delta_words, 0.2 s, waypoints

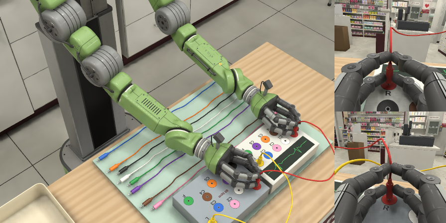R 228 980 637, 81 -2 -58, -58 -6 -81, 0, tips 18 -5 147, 18 7 148, -18 10 147, -18 -13 147. L 369 987 821, 66 2 -75, -75 -5 -66, 0, tips 18 7 148, 18 -6 148, -18 -12 147, -18 10 147. Base. Camera 1082, -1 75 67, 100 1 0

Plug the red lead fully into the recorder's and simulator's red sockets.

R down 1 tipaway 0 open 11t500489499i500509499m500507499r500497499 L right 0 tipaway 0 open 10t500509499i500490499m500496500r500506500 B500500500
